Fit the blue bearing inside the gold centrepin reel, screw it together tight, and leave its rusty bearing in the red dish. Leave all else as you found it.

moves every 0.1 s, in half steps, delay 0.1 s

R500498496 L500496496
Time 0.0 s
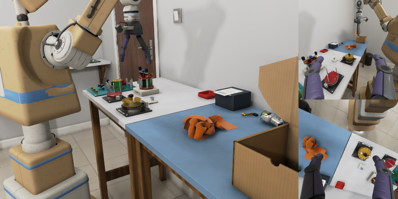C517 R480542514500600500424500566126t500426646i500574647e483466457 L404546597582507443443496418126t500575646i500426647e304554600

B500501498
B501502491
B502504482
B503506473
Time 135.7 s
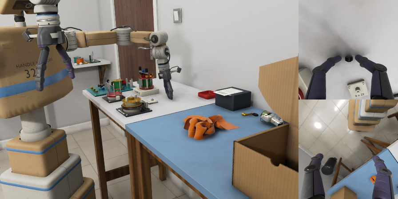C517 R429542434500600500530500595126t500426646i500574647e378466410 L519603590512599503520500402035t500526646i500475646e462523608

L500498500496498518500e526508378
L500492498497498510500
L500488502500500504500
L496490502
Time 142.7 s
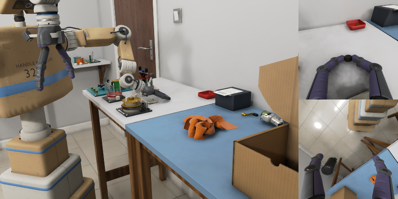C517 R429542435500600500530500595126t500426646i500574647e378466410 L515605589587545519522500402016t500516646i500484646e459523616

L502492500
L497498506
hold
hold
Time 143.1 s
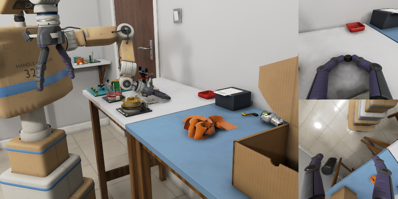C517 R429542434500600500530500595126t500426646i500574647e378466410 L515604589589542519521500402016t500516646i500484646e462522609

hold
L498496500502500500500
hold
L498498500
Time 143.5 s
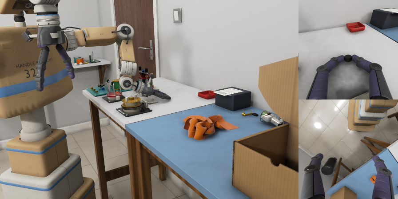C517 R429542434500600500530500595126t500426646i500574647e378466410 L515604589588542520522500402016t500516646i500484646e461523610

hold
L498498498
hold
L498498498
hold
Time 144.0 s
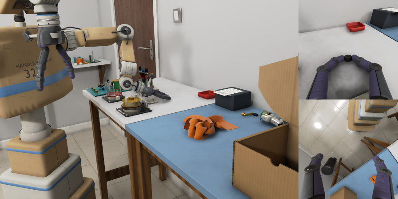C517 R429542434500600500530500595126t500426646i500574647e378466410 L515604589588542520522501402016t500516646i500484646e461523610

L500500500
hold
L498500500
L498496500
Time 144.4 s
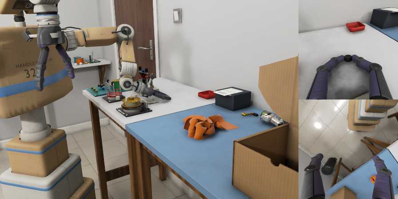C517 R429542434500600500530500595126t500426646i500574647e378466410 L515605589588542520521500402016t500516646i500484646e462523609

hold
hold
hold
hold
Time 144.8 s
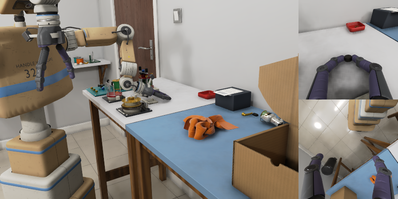C517 R429542434500600500530500595126t500426646i500574647e378466410 L516605589588542520521501402016t500516646i500484646e462523609

hold
Lt500492497i500513495
Lt500499500i500501500
Lt500502500i500498500
Lt500504500i500496500
Lt500509500i500492500
Lt500513500i500488500
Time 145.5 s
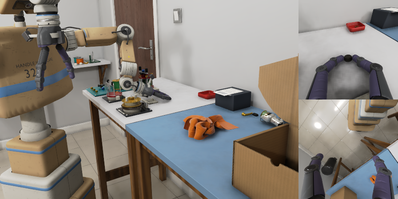C517 R429542434500600500530500595126t500426646i500574647e378466410 L516605589588542520522501402021t500519646i500481647e462523609

Lt500510500i500491500
Lt500507500i500495500
Lt500501500i500499500
Lt500499500
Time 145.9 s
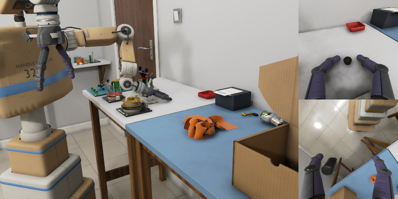C517 R429542434500600500530500595126t500426646i500574647e378466410 L516605589588542520522501402044t500531646i500471647e462523609

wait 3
L498496500
L498494500500500502500
L498492500497500506500
L498490500497500512500
L498484500496500522500e480482540
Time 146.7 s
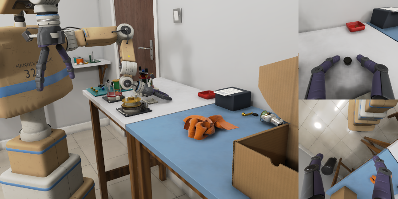C517 R429542434500600500530500595126t500426646i500574647e378466410 L516604589588544519522500402042t500530646i500471647e461522610

L498480498493500529500e470488559
L500480500490500539500e466490559
L502482500490500543500e476492542
L504484500490500545500e481494526
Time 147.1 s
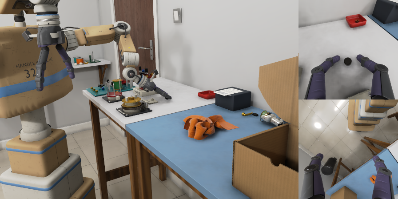C517 R429542435500600500530500595126t500426646i500574647e378466410 L515602589577561517522500402042t500530646i500471647e456519619

L504488500490500545500e491492509
L504490500489500547500
L504492500489500547500
L504490498489500547500
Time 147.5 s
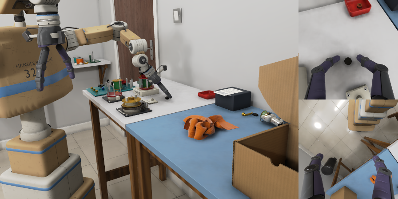C517 R429542434500600500530500595126t500426646i500574647e378466410 L516601590554584512522500402042t500530646i500471647e454517623

L502492500491500547500
L504490500492500545500
L504492500492500543500
L502494500492500537500
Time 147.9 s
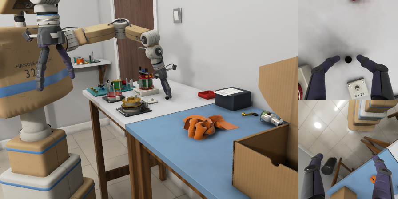C517 R429542435500600500530500595126t500426646i500574647e378466410 L517600590524597505521500402042t500530646i500471647e458514614

L500494498493500529500
L500494498496500520500
L500494498497498510500
hold
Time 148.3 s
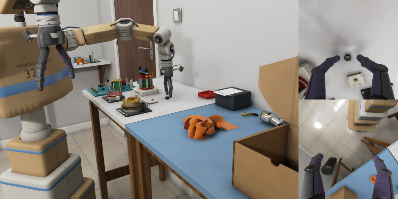C517 R429542434500600500530500595126t500426646i500574647e378466410 L517600589501600500521500402042t500530646i500471647e465515599

L496496502500500500500
hold
hold
hold
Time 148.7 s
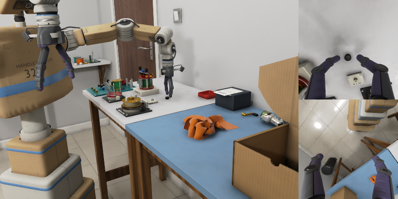C517 R429542434500600500530500595126t500426646i500574647e378466410 L517600590500600500521500402042t500530646i500471647e465515597

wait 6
L496496498
L498496498
hold
hold
hold
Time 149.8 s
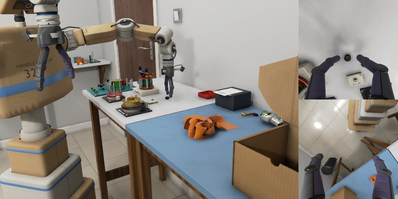C517 R429542434500600500530500595126t500426646i500574647e378466410 L518599589500600500521500402042t500530646i500471647e465515597

L486506501t500495500i500505500
L480512500
L482516500t500495500i500505500
L490516499i500503499
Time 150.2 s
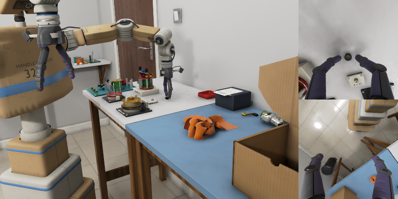C517 R429542434500600500530500595126t500426646i500574647e378466410 L516601590500600500521500402034t500526646i500475647e465516600

Lt500493498i500511497
Lt500497499i500505499
L496496500t500492498i500512497
Lt500503501i500496501
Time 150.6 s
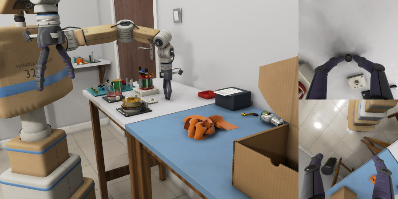C517 R429542434500600500530500595126t500426646i500574647e378466410 L515604589500600500521500402022t500521645i500482645e464517600

Li500494502
Li500492502
Li500496501
Li500499500
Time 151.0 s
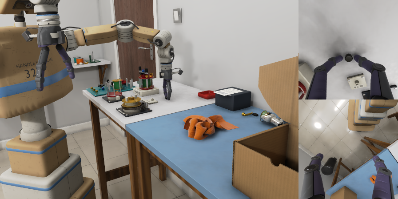C517 R429542434500600500530500595126t500426646i500574647e378466410 L515604590500600500521500402029t500523646i500477647e464517601

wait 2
L496496498t500496500i500505500
L494496497502500500500
Lt500496500
L496498498t500496500i500505500
Lt500496500i500505500
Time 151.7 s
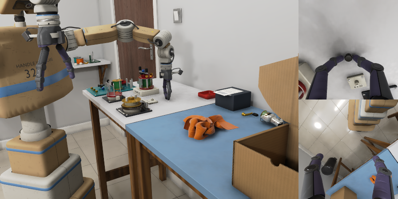C517 R429542434500600500530500595126t500426646i500574647e378466410 L515604589500600501521501402022t500520646i500481646e464517600

Lt500498500i500502500
Lt500496498i500508497
L496496500t500490496i500516493
L496488500500496500500t500485494i500522490
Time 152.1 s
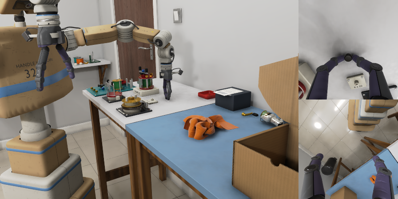C517 R429542434500600500530500595126t500426646i500574647e378466410 L515604589500600501521501402018t500518646i500483646e465517600

L494476499500490500500t500486494
L490464497500470500500t500486494i500521491
L486456497500446500500t500486494e495474506
L482444496500420500500e491462511
